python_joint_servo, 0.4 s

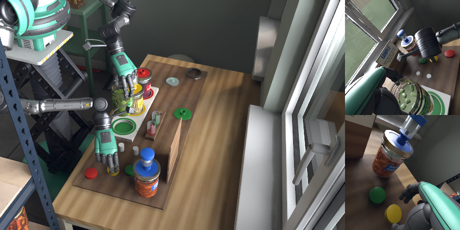R joints 13 43 -27 98 4 -85 87, 463 -380 53, 2 -3 -100, 50 -86 4, 53, tips 15 13 124, 24 81 125, 7 81 125, -10 40 66, -21 39 59. L joints 62 9 -74 99 37 -77 44, 419 -153 221, 0 0 -100, -78 63 0, 74, tips 15 -3 125, 24 -92 126, 6 -92 126, -10 -42 56, -22 -41 51. Torso joints 355. Base. Camera 806 -1079 963, -14 74 -65, 97 25 7
right.servo_j([0.225, 0.752, -0.468, 1.713, 0.072, -1.491, 1.521])
right.gripper.move(0.053)
right.move_thumb(0.015, 0.013, 0.124)
right.move_index(0.024, 0.081, 0.125)
right.move_middle(0.007, 0.081, 0.125)
right.move_ring(-0.010, 0.040, 0.066)
right.move_little(-0.021, 0.039, 0.059)
left.servo_j([1.087, 0.160, -1.295, 1.733, 0.640, -1.337, 0.763])
left.gripper.move(0.074)
left.move_thumb(0.015, -0.003, 0.125)
left.move_index(0.024, -0.092, 0.126)
left.move_middle(0.006, -0.092, 0.126)
left.move_ring(-0.010, -0.042, 0.056)
left.move_little(-0.022, -0.041, 0.051)
torso.move(0.355)
base.move(0.000, 0.000, 0.000)

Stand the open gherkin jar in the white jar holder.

right.servo_j([0.223, 0.752, -0.468, 1.715, 0.072, -1.491, 1.523])
right.move_ring(-0.010, 0.041, 0.066)
right.move_little(-0.022, 0.039, 0.060)
left.servo_j([1.005, 0.169, -1.368, 1.666, 0.553, -1.206, 0.754])
left.gripper.move(0.059)
left.move_thumb(0.017, -0.034, 0.122)
left.move_index(0.023, -0.076, 0.126)
left.move_middle(0.006, -0.078, 0.124)
left.move_ring(-0.011, -0.042, 0.057)
left.move_little(-0.021, -0.041, 0.052)
